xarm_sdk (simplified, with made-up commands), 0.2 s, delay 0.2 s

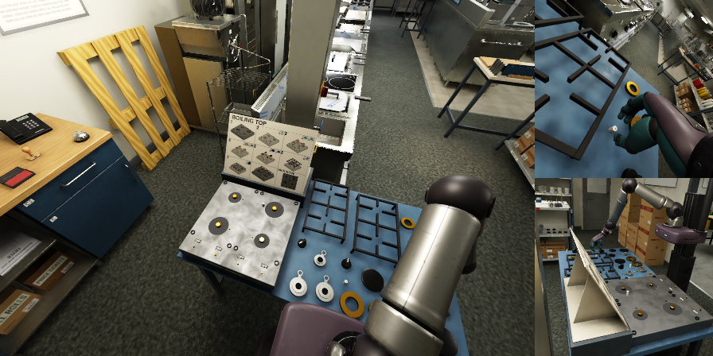R 541 -259 56, 0 0 -100, 100 1 0, 25, tips 15 27 124, 24 67 125, 6 67 125, -10 40 66, -21 39 59. Base. Camera 16 180 887, 62 23 -75, 35 -94 0
arm.set_servo_cartesian([541.1, -259.3, 55.6, 179.7, -0.1, 90.6])
arm.set_gripper_position(223)
arm.move_thumb(15.1, 26.5, 124.4)
arm.move_index(23.6, 66.8, 125.3)
arm.move_middle(6.0, 66.6, 125.3)
arm.move_ring(-9.8, 40.0, 65.7)
arm.move_little(-21.0, 39.5, 59.5)
base.move(0.0, 0.0, 0.0)

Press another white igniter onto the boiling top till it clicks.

arm.set_servo_cartesian([540.9, -259.4, 27.4, 179.8, 0.0, 90.7])
arm.set_gripper_position(222)
arm.move_thumb(14.9, 26.9, 124.4)
arm.move_index(23.7, 67.4, 125.3)
arm.move_middle(6.0, 66.4, 125.2)
arm.move_ring(-10.0, 40.7, 65.0)
arm.move_little(-21.3, 39.5, 58.8)
base.move(0.2, -0.2, 0.0)
